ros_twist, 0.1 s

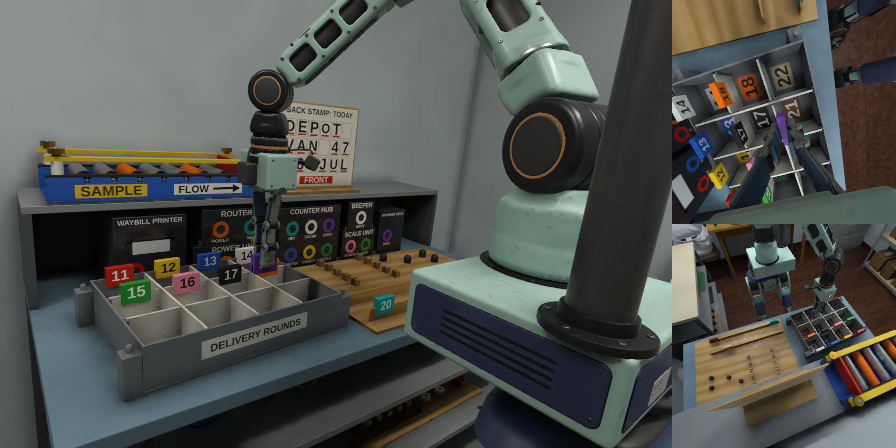R 452 150 933, 0 0 -100, -100 -3 0, 11. Base. Camera -196 522 1171, 75 -62 -23, -62 -78 9

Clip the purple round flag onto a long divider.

twist: {linear: {x: 0.004, y: 0.233, z: 0.002}, angular: {x: -0.06, y: 0.02, z: 0.09}}
gripper: {position: 0.000}
cmd_vel: {linear: {x: 0.000, y: 0.000}, angular: {z: 0.00}}
